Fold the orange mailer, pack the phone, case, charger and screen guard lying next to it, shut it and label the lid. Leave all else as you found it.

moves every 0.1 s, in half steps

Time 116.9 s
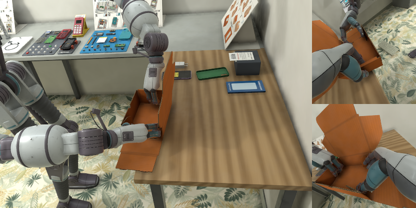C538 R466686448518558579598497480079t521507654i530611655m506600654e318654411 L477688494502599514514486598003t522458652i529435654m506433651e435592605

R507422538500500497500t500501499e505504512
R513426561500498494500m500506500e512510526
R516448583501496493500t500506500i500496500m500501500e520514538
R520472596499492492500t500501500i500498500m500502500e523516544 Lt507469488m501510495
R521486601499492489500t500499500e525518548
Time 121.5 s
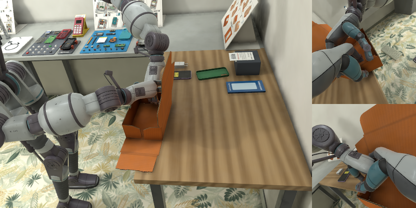C538 R476672495518555582598486488079t525508653i530608654m506608654e331660429 L477689495501600503514497599003t523458653i531435654m506432653e430596609

Rt480499498 L501506496506500500500
Rt479499497m496500501 Li497523489
L501504498503500500500
Rt478499497
hold
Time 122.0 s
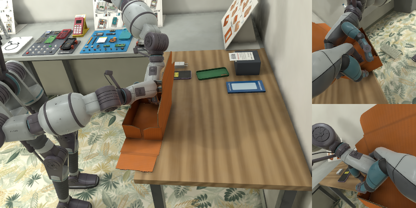C538 R476672495518555582598487487080t524507653i530608654m505608654e331660429 L476689495501600505514495599003t522458653i529435654m506433653e431595608

Rt477500497
R500526497t487502499i500497501m498498501
R498504487t495506500i500493500m500495500 L503506500497500500500
R492480472t497509500i500490500m500491500 L503506500494500500500
R483466437497498503500t498511500i500496500m500488500 L503506503493500502500
R472466407499502507500t500504500i500496500m500495500 L503506503493500502500
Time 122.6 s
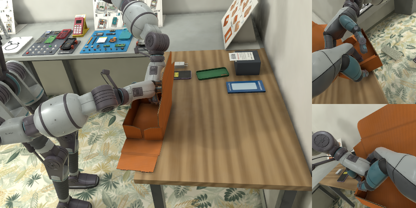C538 R474667486517556581599488488062t521517653i530601655m506599655e329659425 L477689494500600501514499599003t523457652i529435654m506433653e430596609

R461482387501504508500t500503500i500496500m500496500e457478431 L499506502493500502500
R456492377502506510500t500502500i500496500 L502506504493500502500
R451498373502506510500t500503500i500497500 L502506504492498503500
R454498376502506510500t500499500i500499500 L500506503493500502500
R451500376501506508500t501511499i500490499m500495499 L499506502493500502500
